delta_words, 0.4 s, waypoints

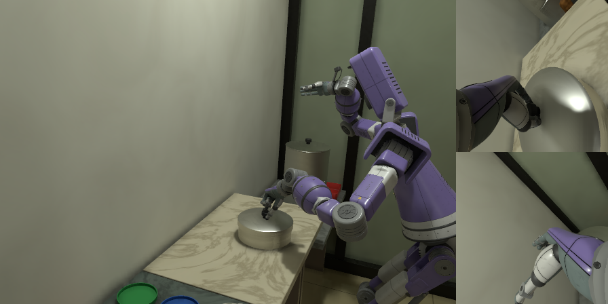R 367 196 1871, -97 17 15, 17 12 98, 96, tips 15 -12 123, 21 106 124, 4 106 125, -13 107 122. L 169 646 1403, -44 89 -11, 18 -3 -98, 13, tips 16 -27 124, 15 -66 125, 7 -45 63, -10 -43 56. Base. Camera 744, 1 27 96, 100 -3 0

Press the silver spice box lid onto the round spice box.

R right 0 tipaway 0 L up 3 tipaway 0 open 4t501503500i500497501m500501501r500501500 B500500500
